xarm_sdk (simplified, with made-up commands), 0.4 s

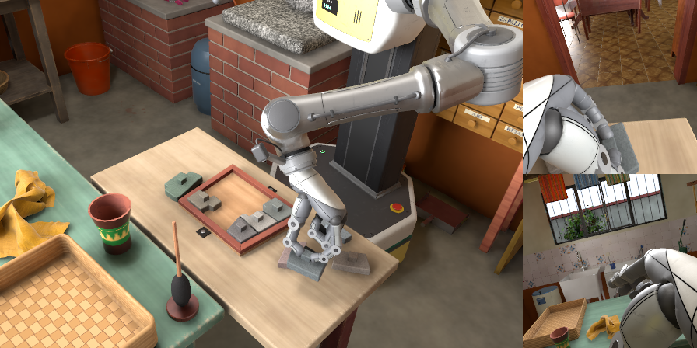R 512 -101 1009, 42 75 -52, 89 -23 39, 104, tips 9 -10 133, 25 112 135, 7 113 135, -11 113 131. L 644 498 752, 40 19 -90, 44 -90 1, 3, tips 17 -37 122, 19 -65 123, 7 -49 68, -11 -47 60. Camera 1040 878 1365, -47 -62 -63, -81 58 4
right.set_servo_cartesian([512.2, -100.6, 1009.4, 143.2, -50.0, 105.2])
right.set_gripper_position(850)
right.move_thumb(8.8, -10.0, 133.1)
right.move_index(24.9, 112.2, 134.9)
right.move_middle(6.5, 112.7, 135.3)
right.move_ring(-11.4, 113.1, 131.3)
left.set_servo_cartesian([643.7, 497.7, 751.6, 179.7, -26.1, 26.4])
left.set_gripper_position(27)
left.move_thumb(17.5, -37.4, 122.2)
left.move_index(18.5, -65.2, 123.1)
left.move_middle(6.9, -48.5, 67.7)
left.move_ring(-10.8, -46.8, 60.2)

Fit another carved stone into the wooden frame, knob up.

right.set_servo_cartesian([511.9, -100.8, 1009.5, 143.1, -50.0, 105.4])
left.set_servo_cartesian([640.0, 467.1, 750.7, 179.9, -26.2, 44.0])
left.set_gripper_position(0)
left.move_thumb(18.1, -50.9, 116.4)
left.move_index(20.6, -52.7, 116.8)
left.move_middle(6.9, -47.7, 68.4)
left.move_ring(-10.7, -46.2, 60.6)
